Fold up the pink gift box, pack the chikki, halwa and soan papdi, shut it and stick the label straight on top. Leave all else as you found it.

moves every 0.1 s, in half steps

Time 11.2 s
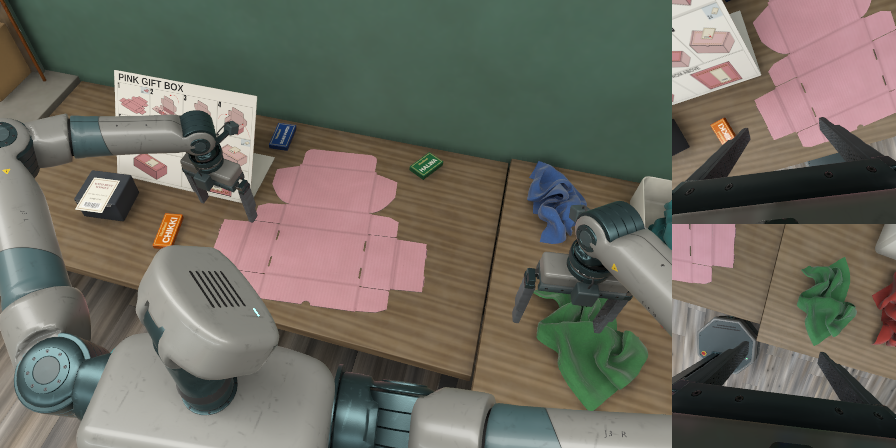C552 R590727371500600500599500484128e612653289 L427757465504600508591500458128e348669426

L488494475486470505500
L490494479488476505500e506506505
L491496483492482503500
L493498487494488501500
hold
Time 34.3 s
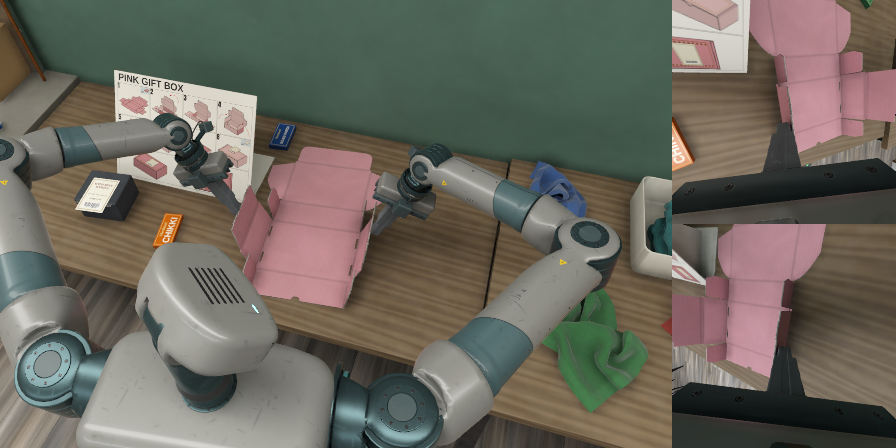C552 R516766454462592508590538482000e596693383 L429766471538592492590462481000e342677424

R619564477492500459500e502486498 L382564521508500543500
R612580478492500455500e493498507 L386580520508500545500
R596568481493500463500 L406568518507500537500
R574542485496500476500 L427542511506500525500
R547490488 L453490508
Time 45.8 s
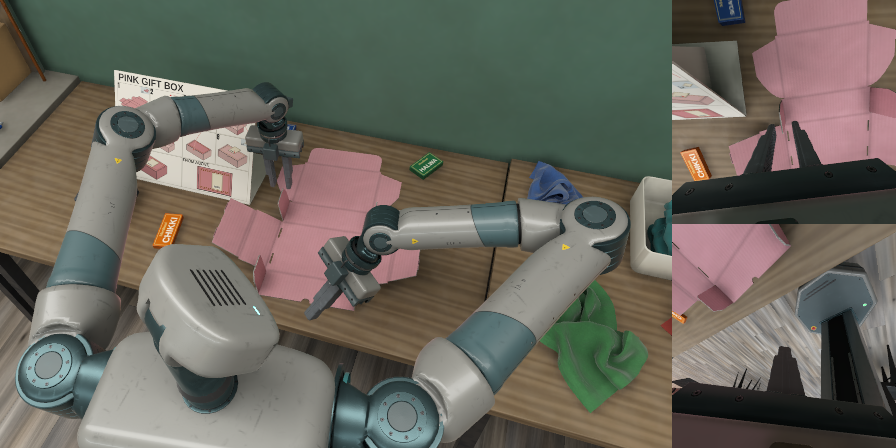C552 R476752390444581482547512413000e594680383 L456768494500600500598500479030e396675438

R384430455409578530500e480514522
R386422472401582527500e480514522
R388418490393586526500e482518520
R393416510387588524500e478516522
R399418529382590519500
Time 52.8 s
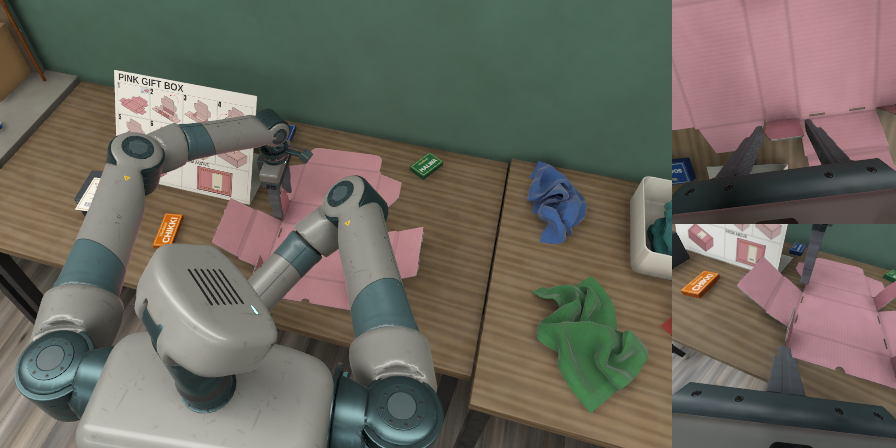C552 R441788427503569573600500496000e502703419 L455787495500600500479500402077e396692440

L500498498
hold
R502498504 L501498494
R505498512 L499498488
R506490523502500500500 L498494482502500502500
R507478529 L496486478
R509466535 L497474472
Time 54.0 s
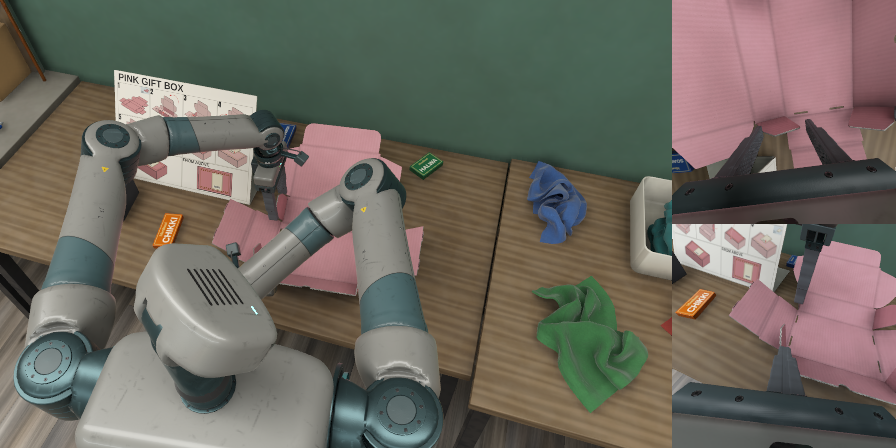C552 R444779441502568573600500497000e510693420 L453779486500600503480503402078e387683439

R519480574 L488484433492500501496e470484495
R520488570 L488492435e474484496
R519498560 L489502439490502501492e480490496
R516504548 L489508443e486498499
R513510537500500498500 L491512449492500503496e490506499
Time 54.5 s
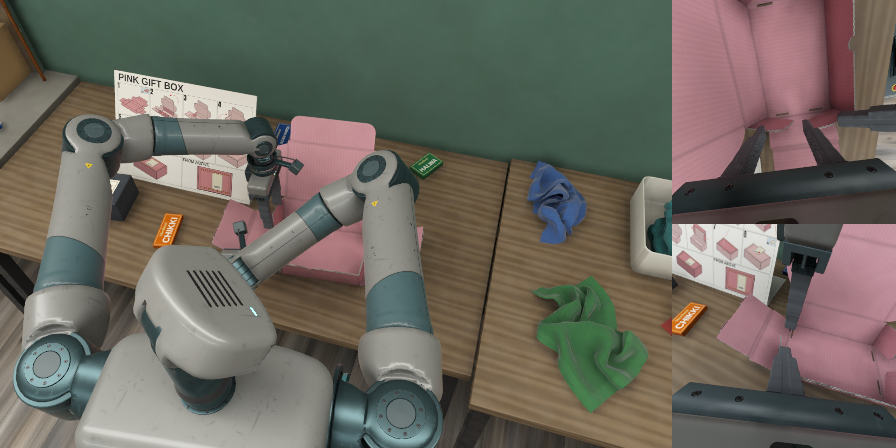C552 R446777452502568573600501496000e515688420 L450777475500600500479500402065e381678438

R510510527 L492516457492500503500e492510499
L495516467
hold
R506506505
hold
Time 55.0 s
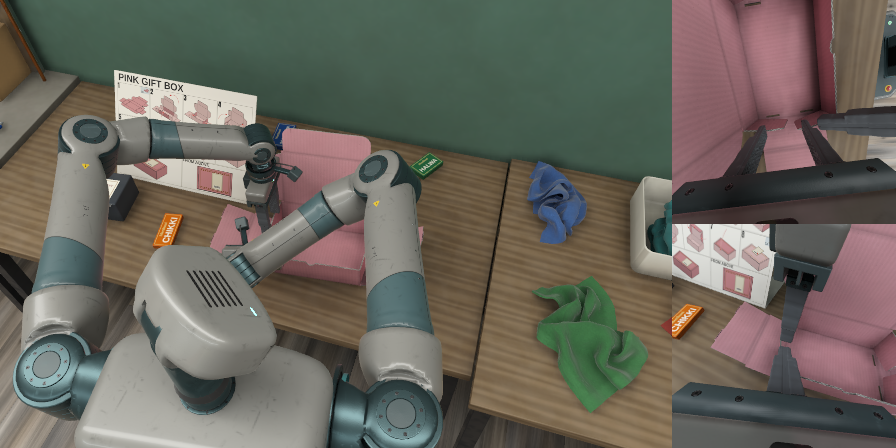C552 R447777455502568573600500497000e516688420 L449778471499600499479498402064e379678438

hold
hold
hold
hold
R512506501502500498500
R516506503
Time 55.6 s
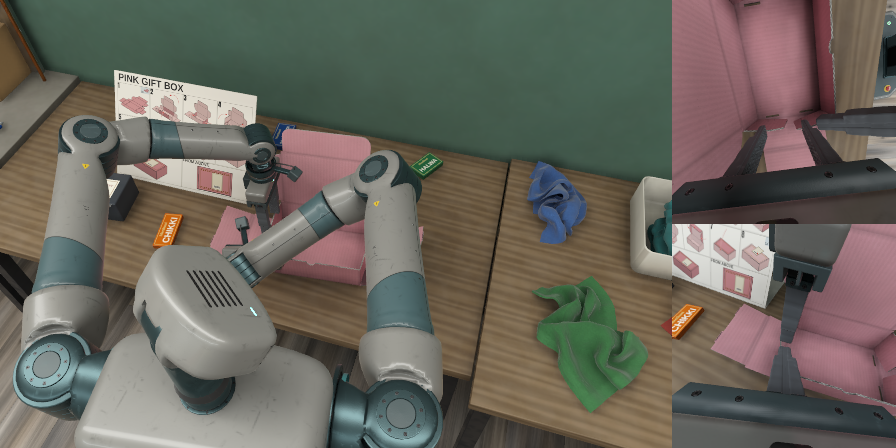C552 R447777455502568574600500497000e517688420 L449778471499600498479498402064e379679438

R518508504
hold
hold
hold
hold
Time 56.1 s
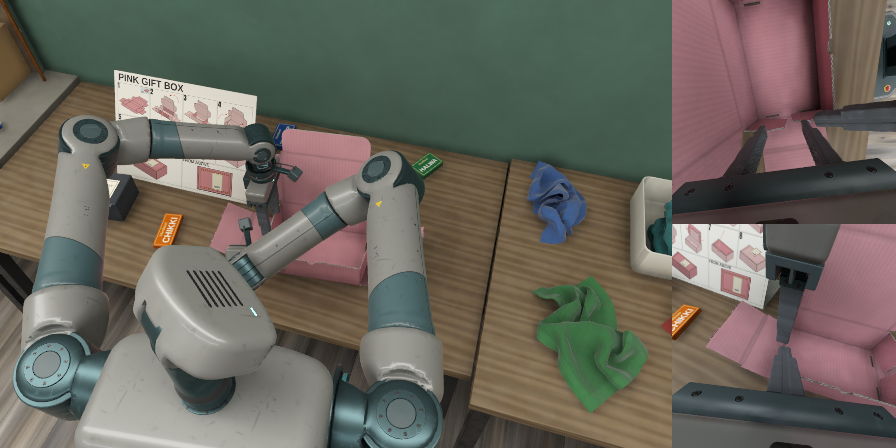C552 R449778455502567574600500497000e518688420 L449778471499600498479498402064e379679438

L501510490502494500500
R504506500500500498500 L499512484506490499492
L500520480510490499500
L498524482512494497486
L499522490
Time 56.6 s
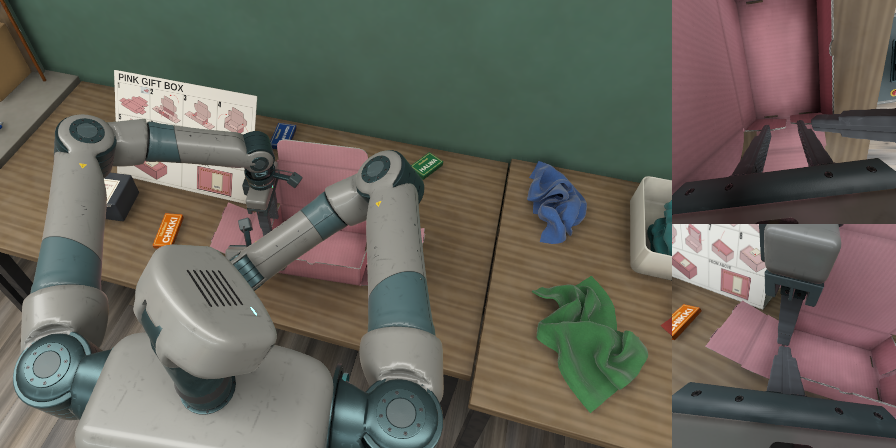C552 R449778455503567575600500497000e518688420 L449780469500600503484503401049e377678437

R504504498 L500518496
R503494494
R503484490
R503484490
R501486494
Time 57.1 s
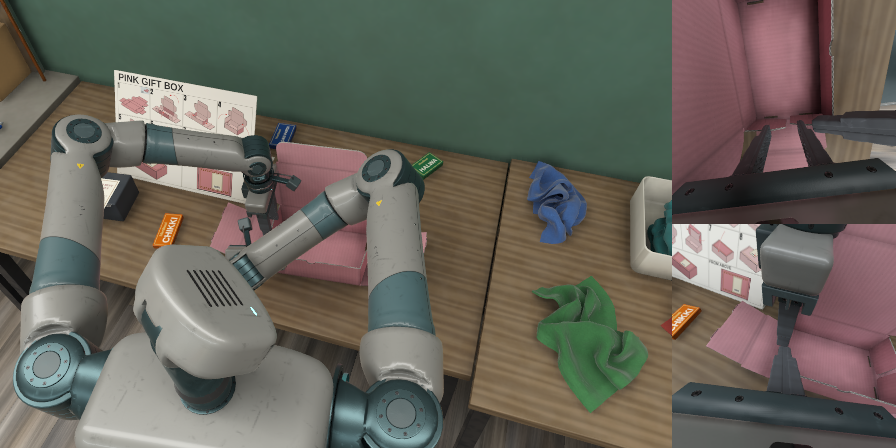C552 R449776455503567574600499497000e518687420 L449780469501600505484505401049e376678437

hold
hold
R500498498
hold
R505498490500500502510
R520490456493500507507
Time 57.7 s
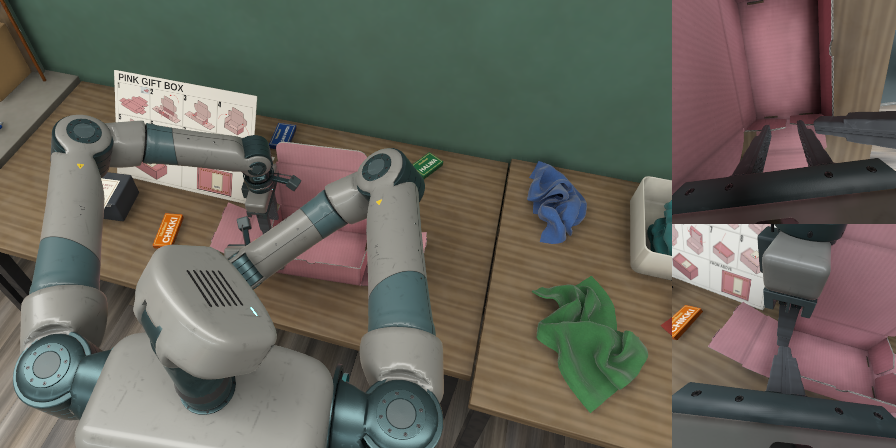C552 R449775454503567574600499497010e518687420 L449780469501600505484505401049e377678437

R540484417485500513500e561492495
R566482393478498516500e597484491 Le508508503
R588486389474498520500e630482484
R611496410472498520500e663488471
R629508433472498522500e687488453
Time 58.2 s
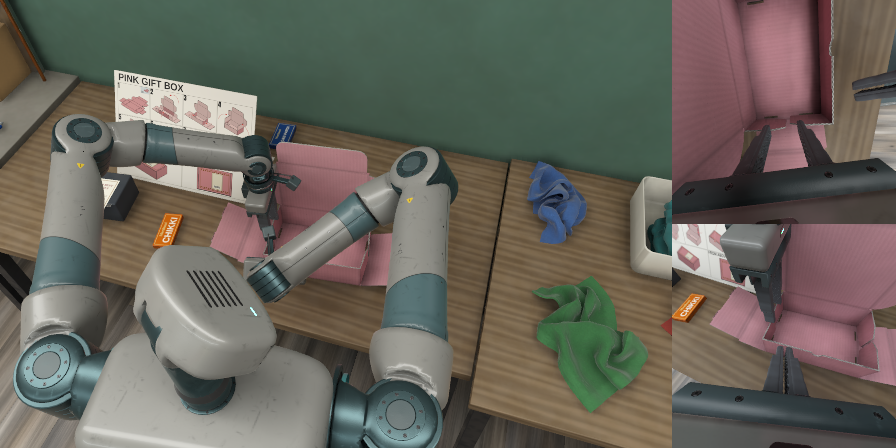C552 R461773437495575565600509497004e535685418 L449780469501600505484505401049e377677437

R641516452472498520500
R646520463472498520500
R648522463472498520500e711488393
R648522465472498520500e700480375
R646520467474498522500e692492355
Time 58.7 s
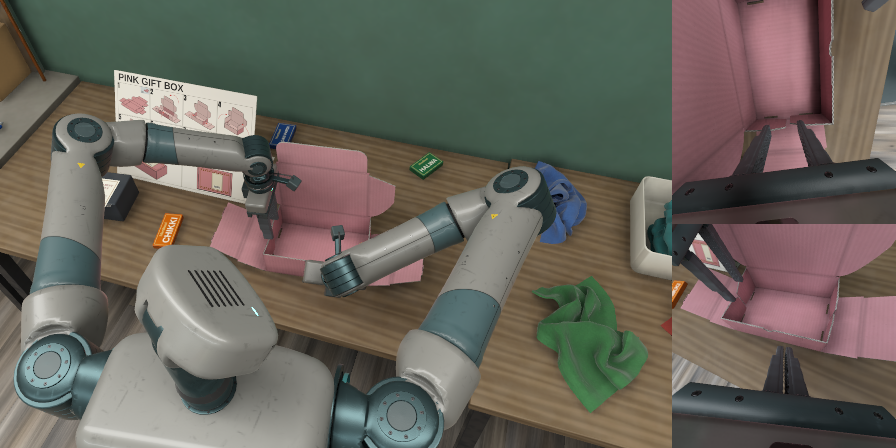C552 R488777429483585551598522496004e575683401 L450780469501600505484505401049e377677437

R646520467474498522500e681502338
R646520467472498522500e666518324
R646520467472498520500e645526320
R646520467472498520500e620526324
R643520469474498520500e598530332
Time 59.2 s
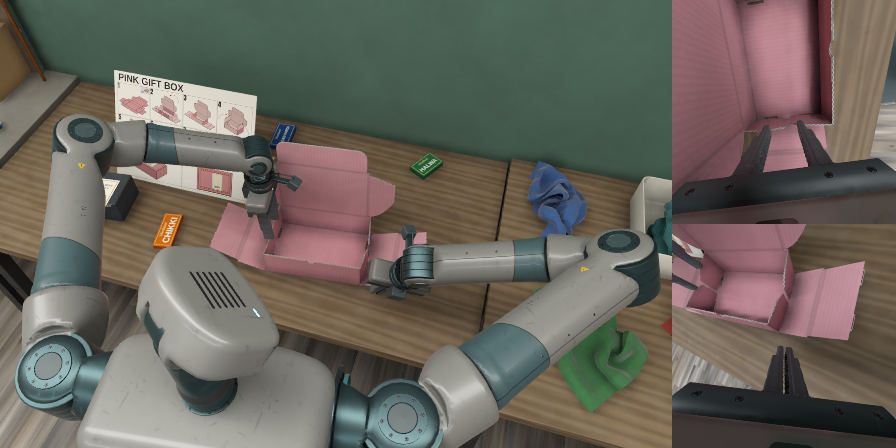C552 R516781422471589534594534492004e606685368 L450780469501600505484505401049e377677437

R643518473474498520500e574524348
R640518485474498520500
R625518515474498520500
R606520552476498520500
R570518589480498516500
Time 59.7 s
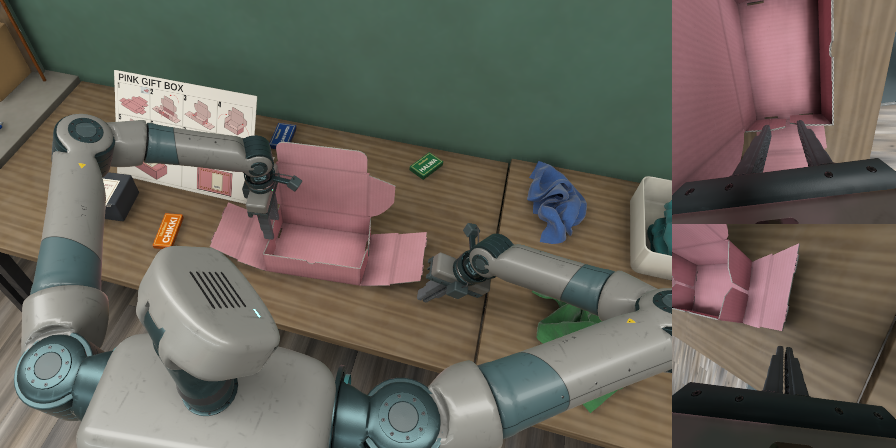C552 R543786421458589519589544486004e616689347 L450780469501600505484505401049e377677437

R540516614485498513500
R518514630489498509500e450524610
R506512629491498507500e444530611
R501510597493500505500e454524584
Re471516550
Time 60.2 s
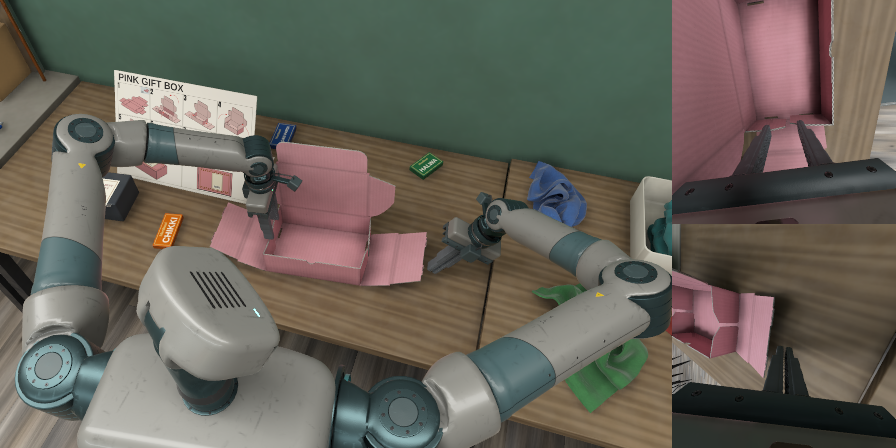C552 R549789444451587510585550483004e608694364 L450780469501600505484505401049e377677437

R498500522
hold
hold
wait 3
R496500500
R496500502
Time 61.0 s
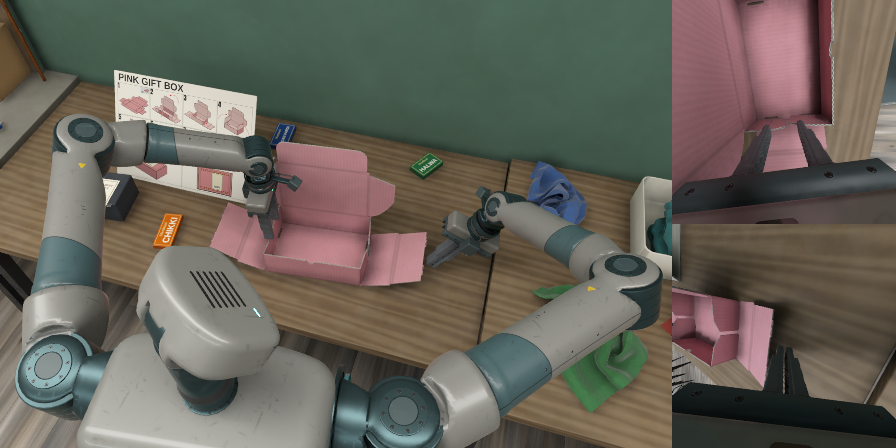C552 R549789446451587510585550483004e607694367 L450780469501600505484505401049e377677437

hold
hold
hold
hold
R478476502500498500512
R459454506500498500540
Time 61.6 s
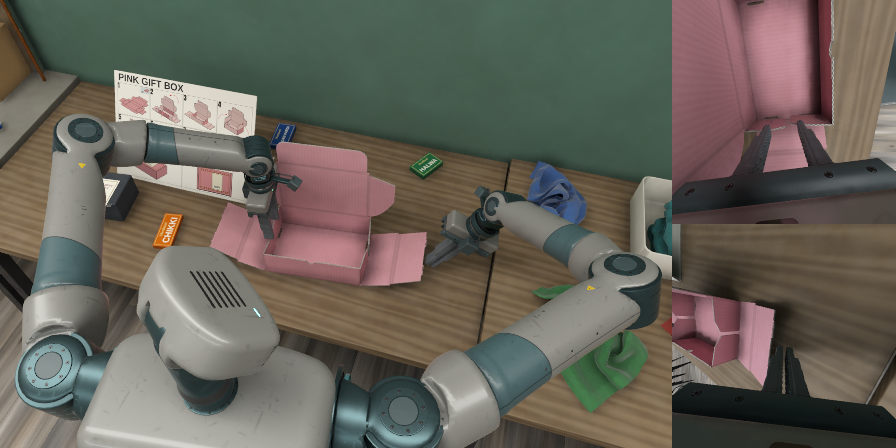C552 R548788447451586510585550483021e607694367 L450780469501600505484505401049e377677437

R451434510500498500540
R451428508500500500534e490460517 Le506512503
R445432509
R435438510500500500516
R418452515
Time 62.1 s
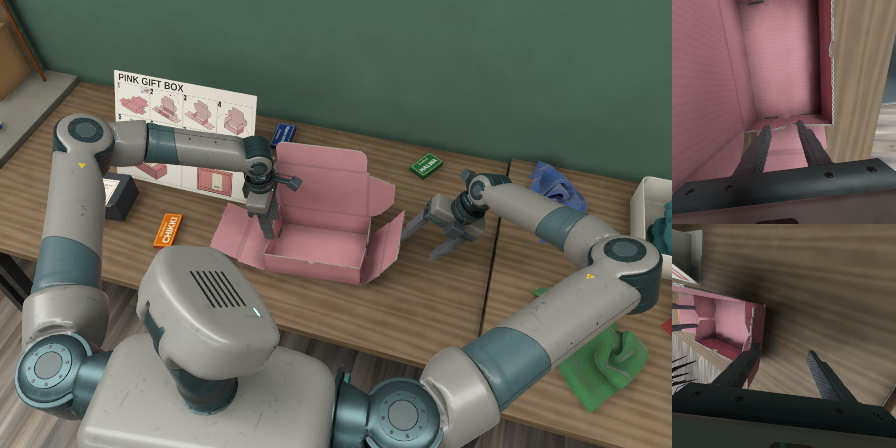C552 R537776449451587510585550483086e605687370 L450780469501600506484506401048e377677437

R408468516
R396482519500500500500e457486558
R392494518e450490564
R398508517e448494564
R408520516
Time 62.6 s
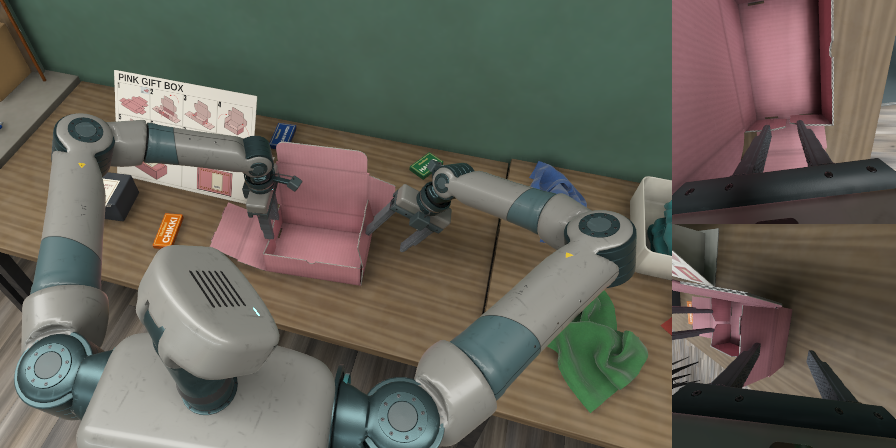C552 R518773453451587510585550483086e598684380 L450780469501600506484506401048e377677437

R414526514
R419530513500500498488
R429534512499500494500
R445540509497500488482
R463546505496500478500e432482558
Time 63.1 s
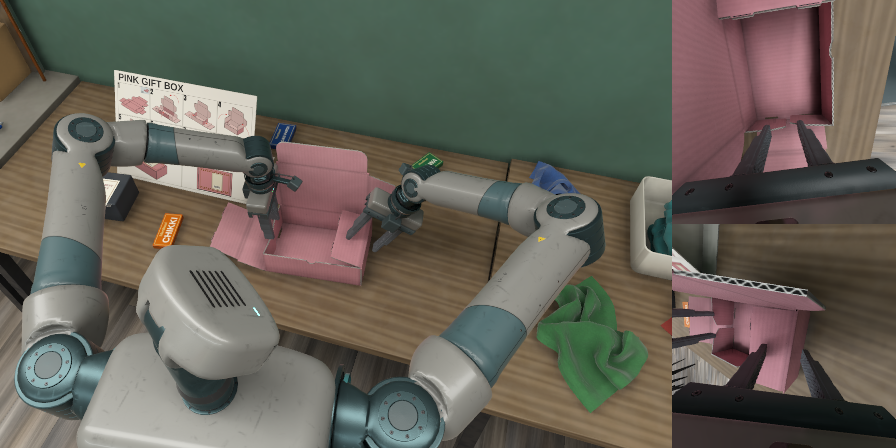C552 R505779455454588509586547482063e589685390 L450780469501600506484506401048e377677437

R480550502493500467491
R492550499492498459500
R502550498492498455491e408478564
R508548497492500453500e410486558
R510548497492500453493e415502553
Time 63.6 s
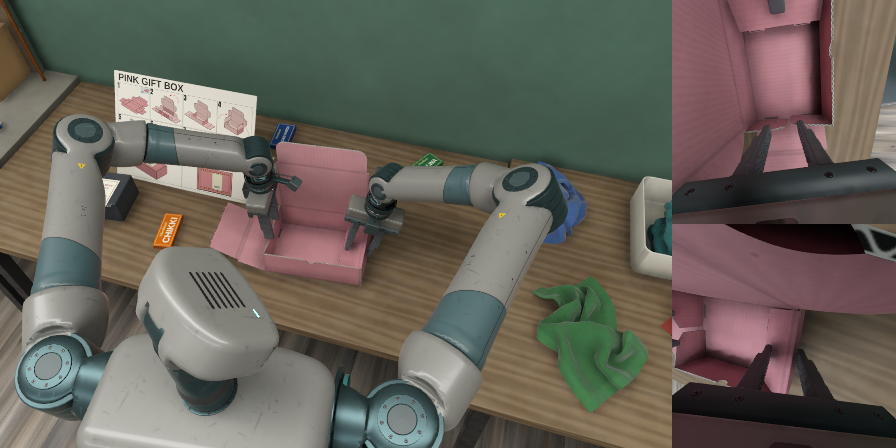C552 R505788455479598504596522481040e574679402 L450780469501600506484506401048e377677437

R514540497492500455495e426518545
R514528497494500459491e441524535
R516512497495500471500
R518502498497500484483
R516496495
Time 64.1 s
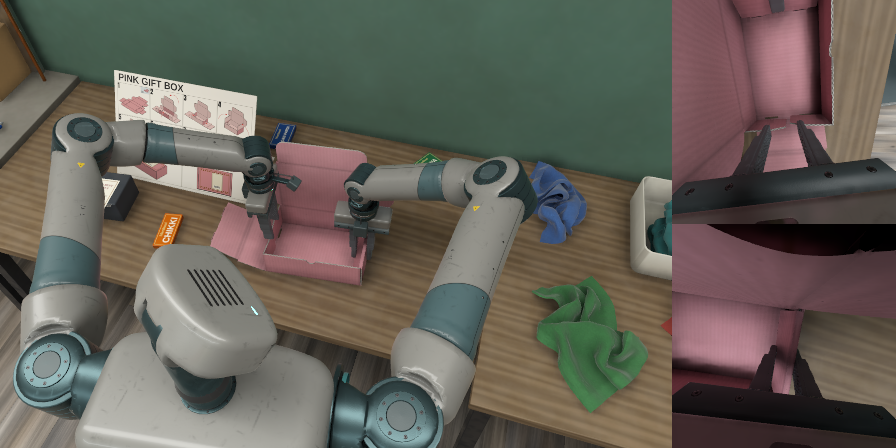C552 R506792455498600500598502481027e563681408 L450780469501600506484506401048e377677437

R518494496500500496490
hold
R514494497500500496490
R510496499500500496490
R508496499498500496490
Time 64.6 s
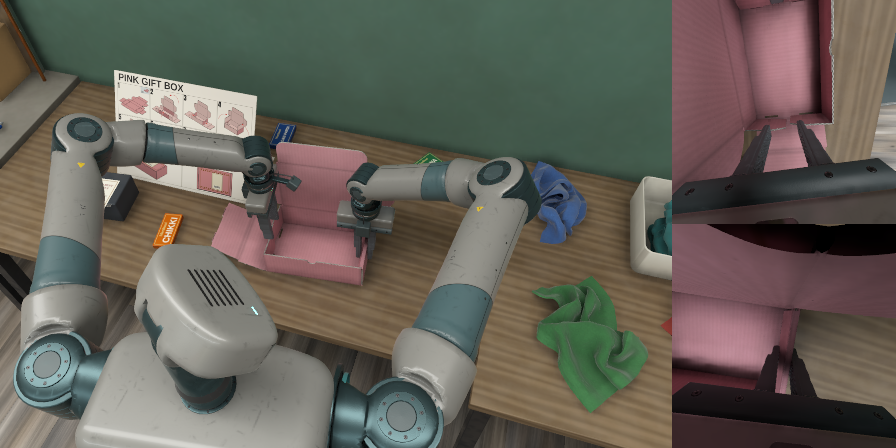C552 R508792455499600500598501480016e565681407 L450780469501600506484506401048e377677437

hold
hold
R502498498500500498500
hold
R502500498500500498490
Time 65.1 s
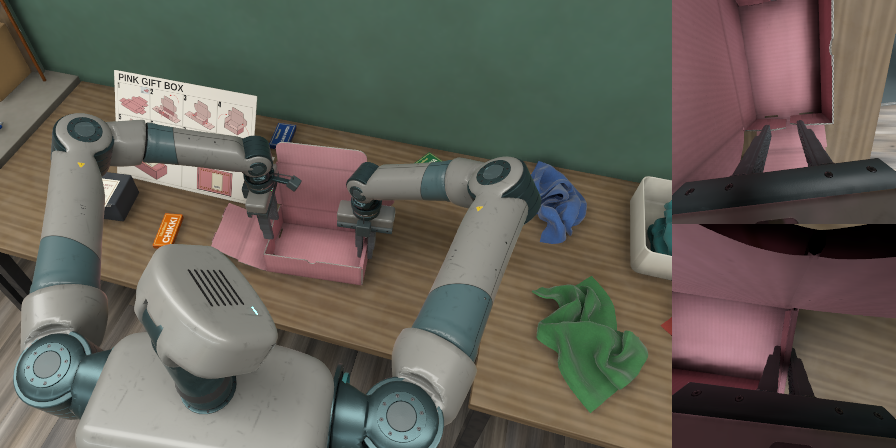C552 R509792455500600500598500480010e565681407 L450780469501600506484506401048e377677437

hold
R500498500500500500497
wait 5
R500510500
R500522498
R500530498
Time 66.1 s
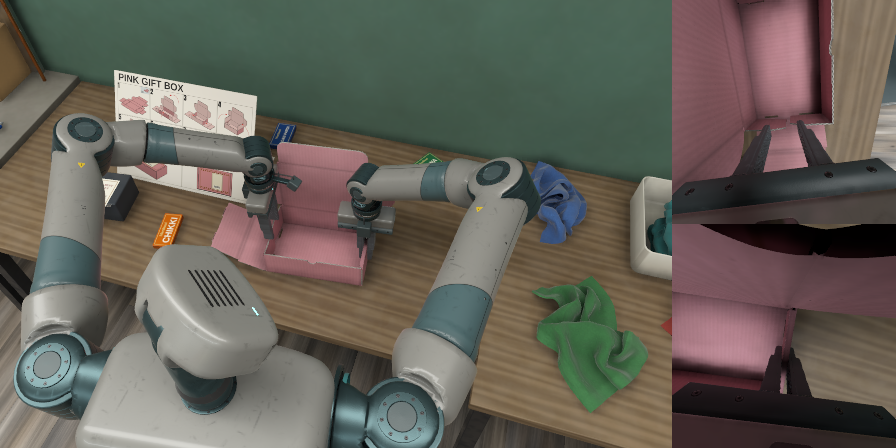C552 R509792455500600500598500480009e564681407 L450780469501600506484506401048e377677437

R500536498
R500540498500500500506
R502540498
R500534498
R500520498500500500514
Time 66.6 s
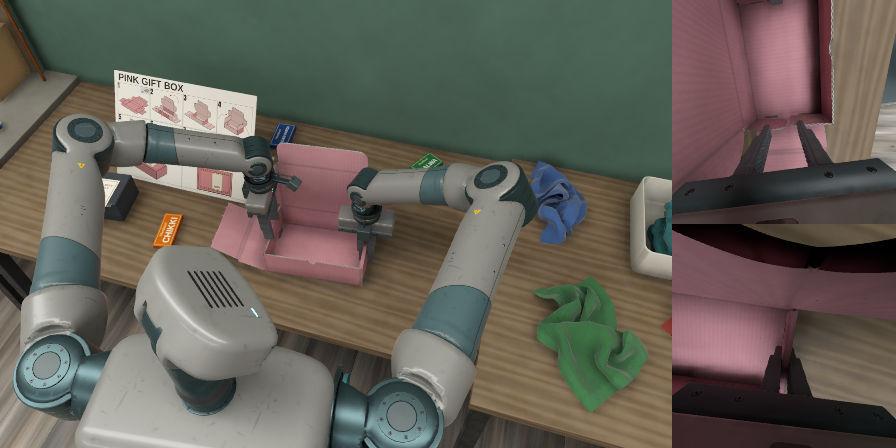C552 R509796455500600500598500480022e564684408 L450780469501600505484506401048e377677437

R500510496
R500490498
R498456498
R498414500e509448491
R498380500e513428485
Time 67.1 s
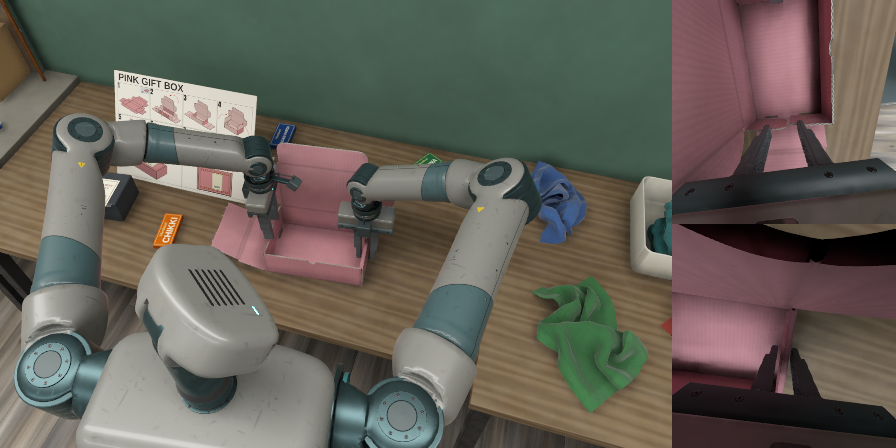C552 R509790455500600500598500480024e565681407 L450780469501600505484505401048e377677437

R498372498e512422483
R498402498e507442487
R498440498e503466492
Re498486498
R500490500
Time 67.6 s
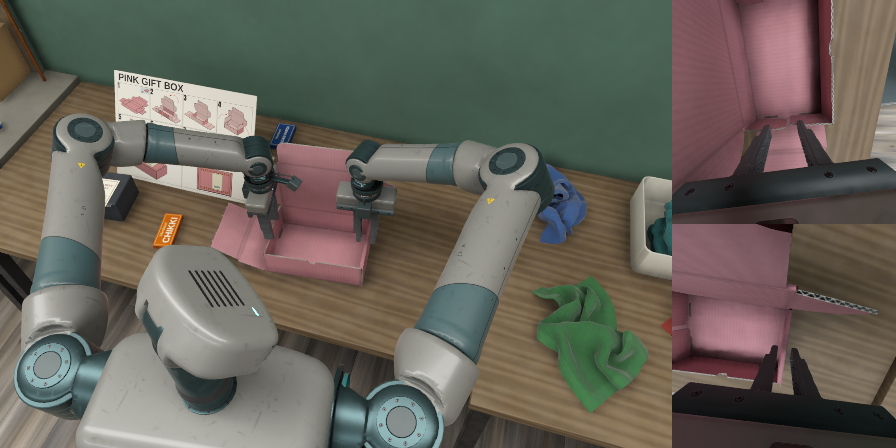C552 R509775455500600500598500480024e567670404 L450780469501600505484505401048e377677437

hold
R500498500500500500476
hold
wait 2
R500502500
R498514500
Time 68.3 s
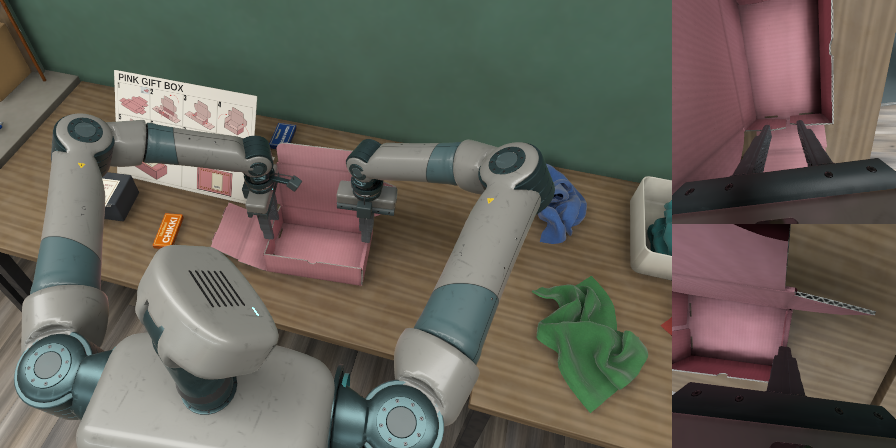C552 R509774455500600500598500480000e567670404 L450780469501600505484505401048e377677437

R498526498
R498538498
R500542498
R500534500
R502528498
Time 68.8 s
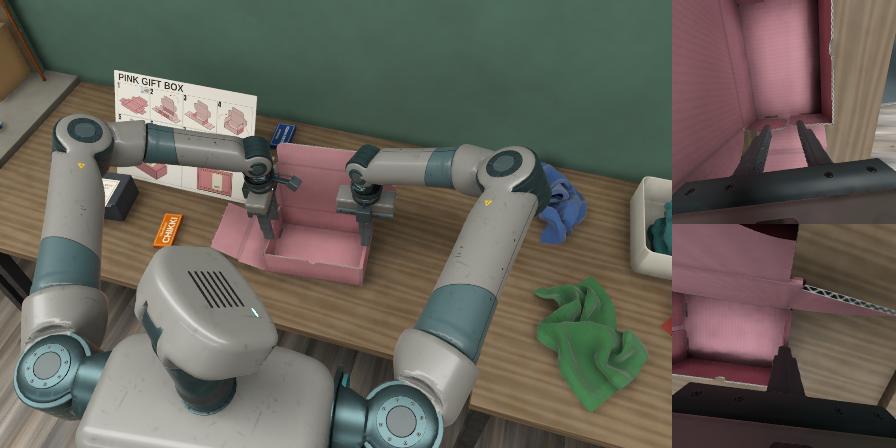C552 R509778455500600501598500480000e566673405 L450780469501600506484506401048e377677437

R502520498
R502514498498500500500
R502512498
hold
hold
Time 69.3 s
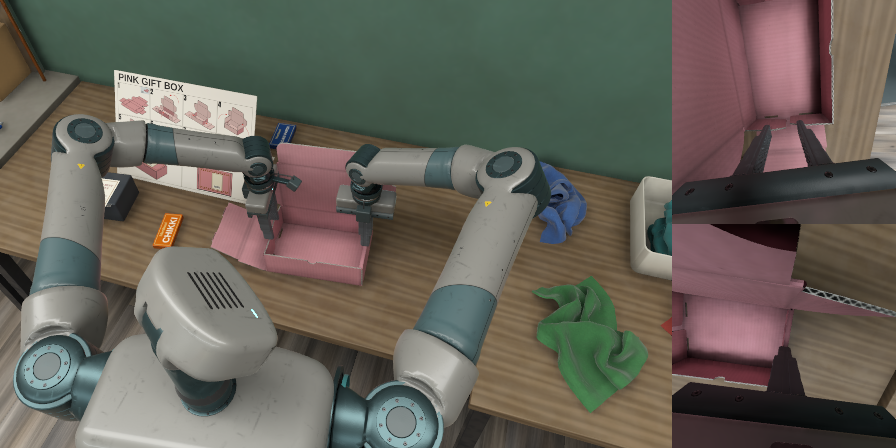C552 R509778455500600500598500480000e566673405 L450780469501600505484506401048e377678437

hold
L496490498
L492466497500498500500
L468448495494486497500
L440440495491470493471
L406450494483452488500e402486471
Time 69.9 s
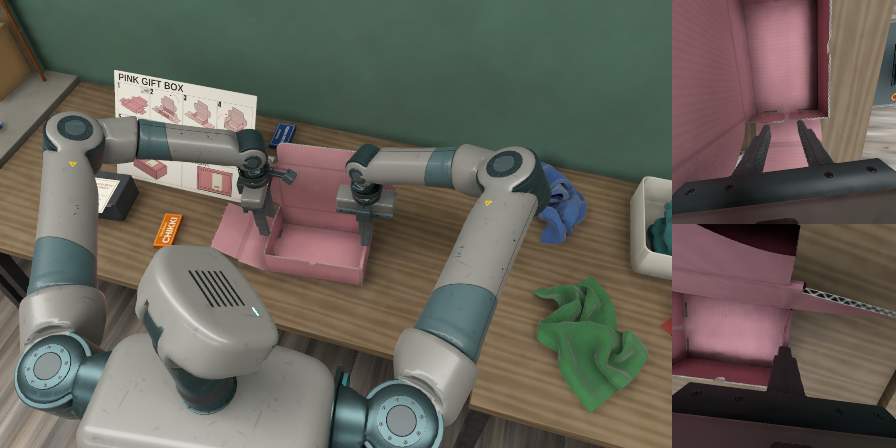C552 R509778455500600500598500480000e566673405 L446774468502600504490504401045e372675436

L384466496479442486500e383496461
L374480499475430484500e376510455
R502512498 L373492503474424482500e378524451
L381500509472418479500e390532452
L390510514470416479500e404536453
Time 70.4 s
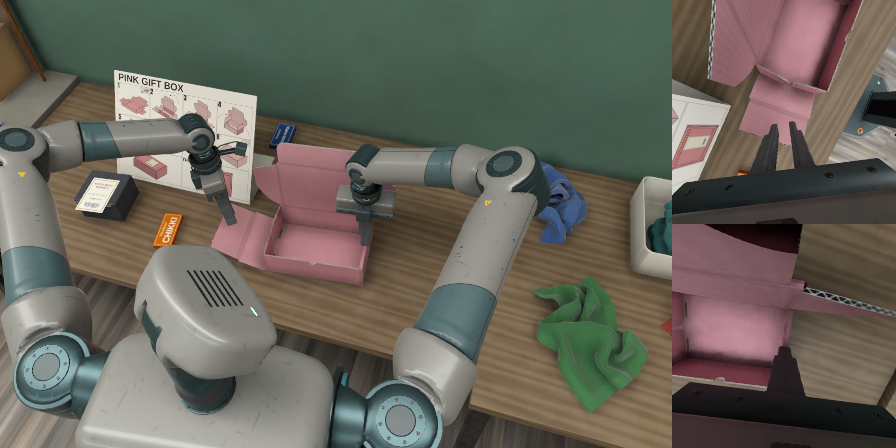C552 R509778455500600500598500480000e567673405 L423770469514599492534487407020e349676428

L402516519470414479500e418540456
L410520522470414479500e429542459
L419526525470414479500e437548462
L432534522470416479500e449548467
L464548517472422481500e466548477
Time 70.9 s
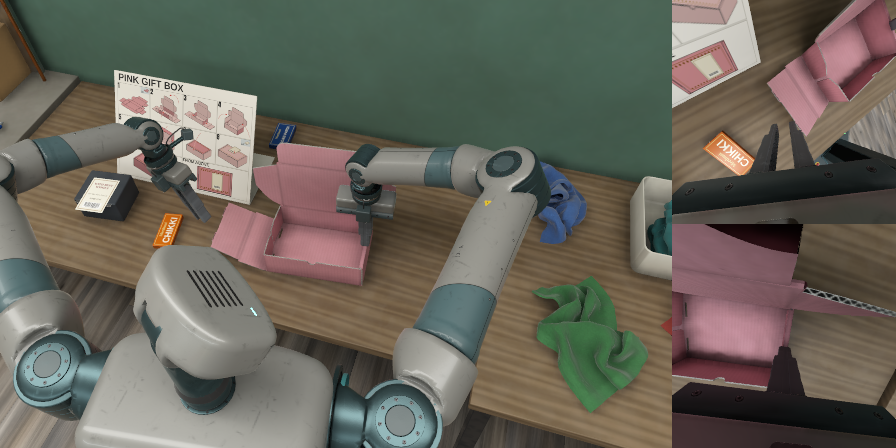C552 R509778455500600500598500480000e567673405 L406774473535593485574463444020e334684419

L497562510475432484500
L528568505481444486500
L542566502487456489500
L536548499491470493500
hold
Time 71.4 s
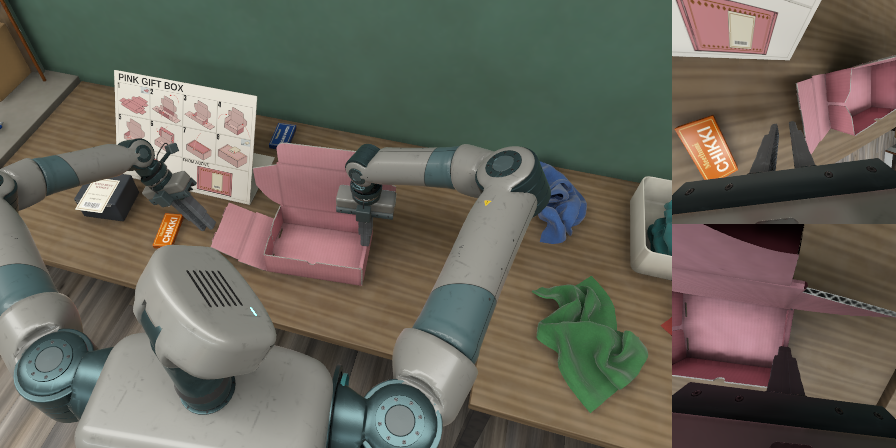C552 R509778455500600500598500480000e567673405 L408786475548587489585451480020e332692418

hold
L506502499
hold
hold
hold
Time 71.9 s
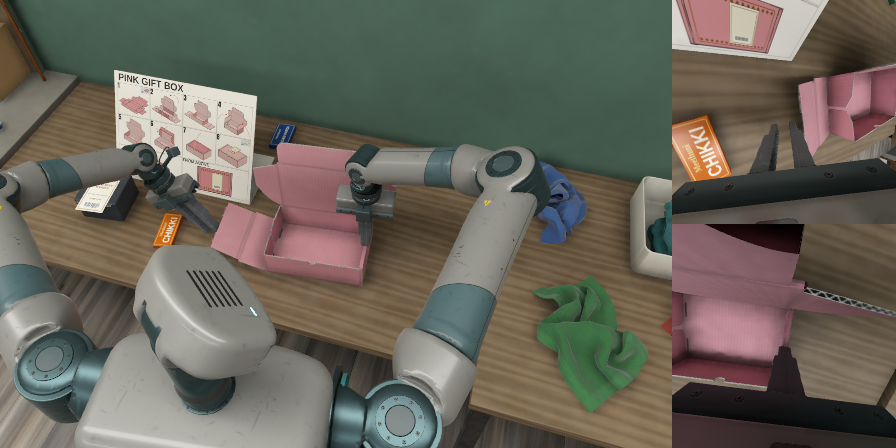C552 R509778455500600500598500480000e567673405 L410788475549587489585450483020e332693419

hold
hold
L502500500
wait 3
L522482496502500500496
L543466492502500500530
L551446491e515466513
Re496508504 L551434489500500500540e515458511
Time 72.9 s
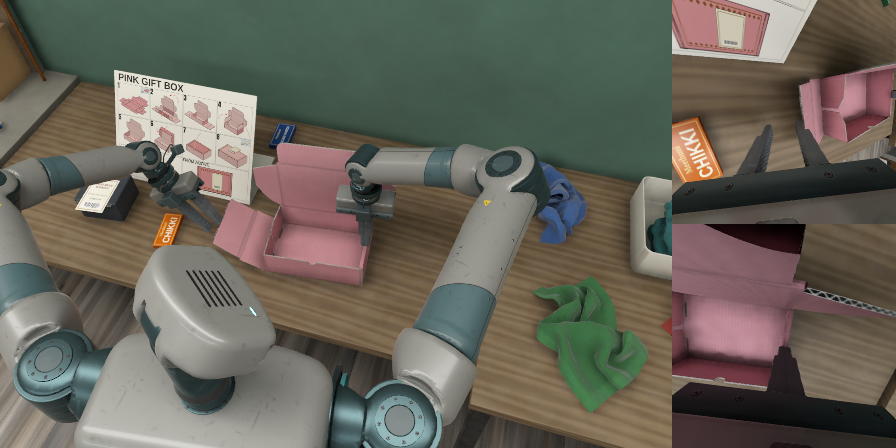C552 R509778455500600500598500480000e567673405 L414784474549587490585450483050e333691419

L557432489500500500520
L570438486500500500519
L582452483
L592466482
L602482479e557482535
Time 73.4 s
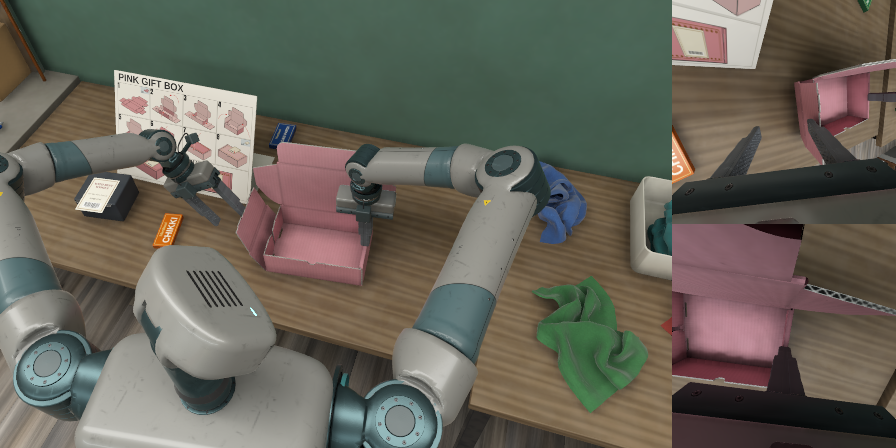C552 R509778455500600500598500480000e566672405 L427773471549587490585450483086e338684422

L606494477e563488538
L600508479e567492538
L590520480
L584526481
L582530483500500502488
